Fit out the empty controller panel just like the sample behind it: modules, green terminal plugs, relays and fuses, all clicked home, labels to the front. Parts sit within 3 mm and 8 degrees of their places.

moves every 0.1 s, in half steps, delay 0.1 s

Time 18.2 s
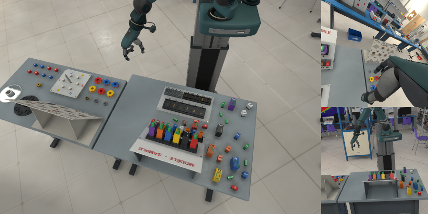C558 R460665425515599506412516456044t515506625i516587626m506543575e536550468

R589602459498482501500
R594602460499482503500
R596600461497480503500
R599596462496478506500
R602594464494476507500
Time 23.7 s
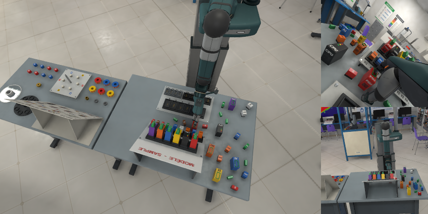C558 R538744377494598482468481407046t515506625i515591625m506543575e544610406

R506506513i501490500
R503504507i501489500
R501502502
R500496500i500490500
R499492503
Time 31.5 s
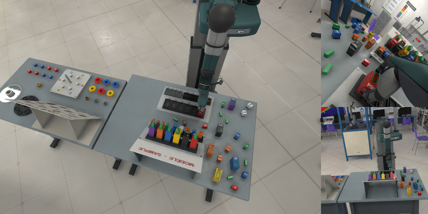C558 R547744394502600497467498405032t515513624i515575625m506545563e547606406

R500498500
R500498500
hold
hold
Rt501518498i502483497
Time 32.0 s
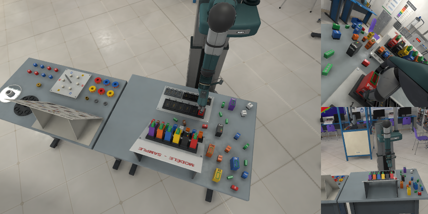C558 R547743394502600498467499405032t515512624i515574625m506545563e547605407

R500498500t500499500i500499500
Rt500498500i500502500
R500494500t500496500i500504500
R500484500t500492500i500510500m500499503
R504474494t500494500i500511500m500500506
R515466476498500496500t500498500i500507500m500499507
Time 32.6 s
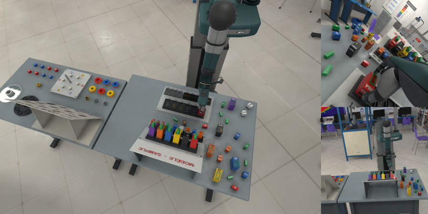C558 R548741394502600498467499405043t515505624i515583625m506544565e547603407

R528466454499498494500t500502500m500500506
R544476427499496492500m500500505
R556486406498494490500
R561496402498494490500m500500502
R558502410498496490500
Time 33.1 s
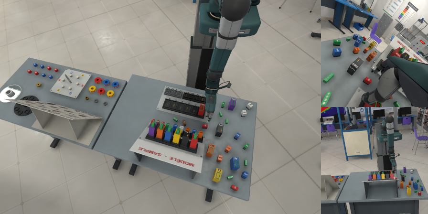C558 R558735377510599496471499404044t515506624i515587625m506544573e556595407

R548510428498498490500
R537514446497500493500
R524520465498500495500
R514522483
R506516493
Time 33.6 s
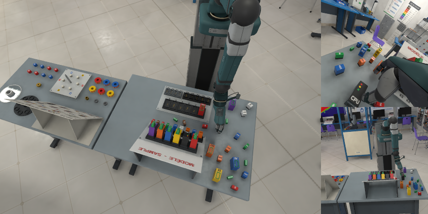C558 R568738361516599495472500404044t515506624i515587625m506544574e565599405

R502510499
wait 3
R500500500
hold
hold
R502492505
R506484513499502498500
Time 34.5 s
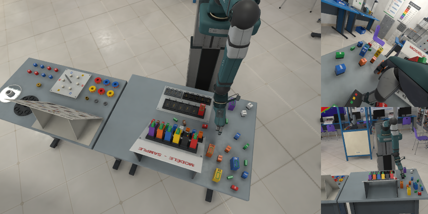C558 R568740361516599495472500404044t515506624i515587625m506544574e565602404

R511484530498502496500
R519492546498502496500
R522500554500502496500
R521504547500502496500
R515510533498502496500
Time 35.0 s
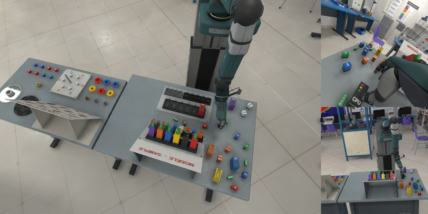C558 R572738370519598494470500404044t515506624i515587625m506544574e567599405

R511514519
R506512508
R503508501
hold
hold
